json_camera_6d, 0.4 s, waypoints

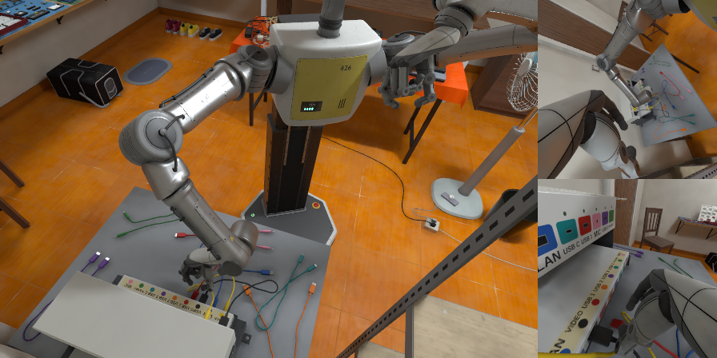R -210 312 865, -17 90 41, -93 -28 24, 14, tips 16 29 123, 18 70 124, 6 47 80, -11 43 71. L 284 -148 613, 7 94 34, 100 -9 3, 17, tips 16 -27 122, 17 -74 123, 7 -47 80, -11 -44 71. Base. Camera 923, 4 -65 -76
{"right": {"position": [-0.210, 0.312, 0.865], "rotation": [-0.327, 0.336, -0.883, -0.929, -0.285, 0.236], "gripper": 0.014, "thumb": [0.016, 0.029, 0.123], "index": [0.018, 0.070, 0.124], "middle": [0.006, 0.047, 0.080], "ring": [-0.011, 0.043, 0.071]}, "left": {"position": [0.284, -0.148, 0.613], "rotation": [-0.054, -0.333, 0.941, 0.996, -0.086, 0.026], "gripper": 0.017, "thumb": [0.016, -0.027, 0.122], "index": [0.017, -0.074, 0.123], "middle": [0.007, -0.047, 0.080], "ring": [-0.011, -0.044, 0.071]}, "base": [0.000, 0.000, 0.000]}

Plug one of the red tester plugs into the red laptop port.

{"right": {"position": [-0.212, 0.306, 0.863], "rotation": [-0.325, 0.337, -0.884, -0.930, -0.286, 0.232], "gripper": 0.007, "thumb": [0.017, 0.035, 0.122], "index": [0.019, 0.066, 0.123], "middle": [0.006, 0.047, 0.080], "ring": [-0.011, 0.043, 0.071]}, "left": {"position": [0.284, -0.148, 0.613], "rotation": [-0.053, -0.334, 0.941, 0.996, -0.087, 0.026], "gripper": 0.017, "thumb": [0.015, -0.027, 0.122], "index": [0.017, -0.074, 0.123], "middle": [0.007, -0.047, 0.080], "ring": [-0.011, -0.044, 0.071]}, "base": [0.000, 0.000, 0.000]}
